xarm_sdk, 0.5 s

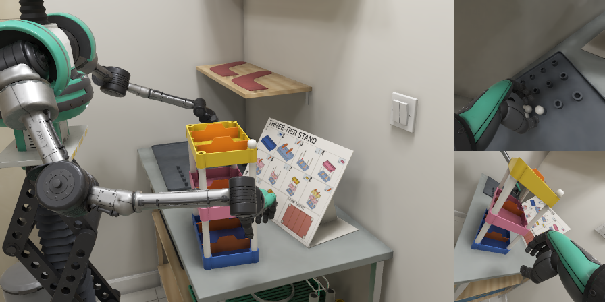R 481 -322 186, 11 28 -95, 35 89 31, 29, tips 15 25 124, 21 69 125, 4 69 125, -12 70 122, -28 72 109. L 532 476 78, -1 0 -100, -96 -28 1, 35, tips 15 -22 124, 24 -71 125, 6 -72 125, -10 -40 66, -21 -39 59. Base. Camera 321 -1188 694, 12 93 -34, 99 -14 -4
right.set_servo_cartesian([481.3, -321.8, 185.6, 162.2, 0.1, 158.5])
right.set_gripper_position(261)
right.move_thumb(15.1, 24.8, 124.5)
right.move_index(20.9, 69.1, 125.1)
right.move_middle(4.1, 69.5, 124.9)
right.move_ring(-12.4, 70.1, 121.7)
right.move_little(-27.5, 72.1, 109.4)
left.set_servo_cartesian([531.8, 476.5, 77.7, 179.3, 0.2, -73.9])
left.set_gripper_position(306)
left.move_thumb(14.9, -22.0, 124.1)
left.move_index(23.7, -71.3, 125.2)
left.move_middle(6.3, -71.8, 125.2)
left.move_ring(-10.0, -40.2, 65.7)
left.move_little(-21.2, -39.0, 59.4)
base.move(0.0, 0.0, 0.0)

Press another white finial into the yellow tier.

right.set_servo_cartesian([481.4, -322.0, 185.5, 162.1, 0.1, 158.5])
right.set_gripper_position(264)
right.move_thumb(15.1, 24.9, 124.5)
right.move_index(20.9, 69.0, 125.5)
right.move_middle(4.1, 69.0, 125.4)
right.move_ring(-12.4, 70.0, 121.7)
right.move_little(-27.4, 72.0, 109.4)
left.set_servo_cartesian([533.8, 479.1, 46.6, 179.9, 0.5, -73.9])
left.set_gripper_position(305)
left.move_thumb(15.0, -21.9, 124.2)
left.move_index(23.9, -71.9, 125.5)
left.move_middle(6.2, -72.0, 125.1)
left.move_ring(-10.0, -40.2, 65.3)
left.move_little(-21.1, -39.0, 59.0)
base.move(0.1, 0.0, 0.0)
